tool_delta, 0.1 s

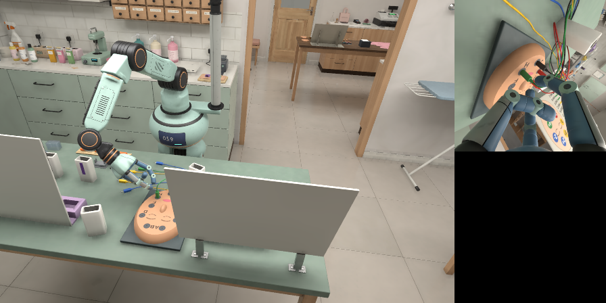R -258 665 797, 75 65 -11, 65 -76 -10, 26, tips 0 29 102, 15 9 146, -15 8 146. Base. Camera 755, 2 54 84, 100 -4 0

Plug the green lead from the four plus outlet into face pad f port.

R524493478525501499501t500500500i500500500m500500499 B500500500
